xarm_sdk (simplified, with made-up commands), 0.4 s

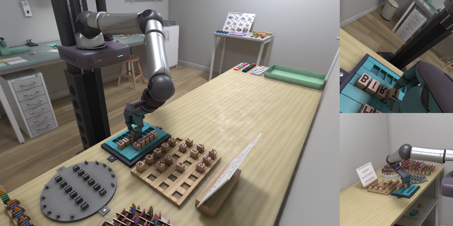R 534 -154 56, -1 -1 -100, -100 -2 2, 6, tips 15 32 124, 16 61 125, 7 45 63, -10 43 56, -22 41 51. Camera 1024 -537 503, -55 66 -51, 76 65 2
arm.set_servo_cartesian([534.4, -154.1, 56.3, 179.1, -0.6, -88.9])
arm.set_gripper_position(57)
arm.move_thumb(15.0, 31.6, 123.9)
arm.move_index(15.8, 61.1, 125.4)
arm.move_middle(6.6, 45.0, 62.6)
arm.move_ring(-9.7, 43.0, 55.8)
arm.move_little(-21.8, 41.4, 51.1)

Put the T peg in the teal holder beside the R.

arm.set_servo_cartesian([533.7, -153.4, 35.3, 179.2, -0.5, -88.9])
arm.set_gripper_position(0)
arm.move_thumb(20.3, 70.3, 104.1)
arm.move_index(23.5, 23.0, 103.9)
arm.move_middle(6.6, 44.5, 62.9)
arm.move_ring(-9.8, 43.2, 55.6)
arm.move_little(-21.4, 41.4, 51.1)
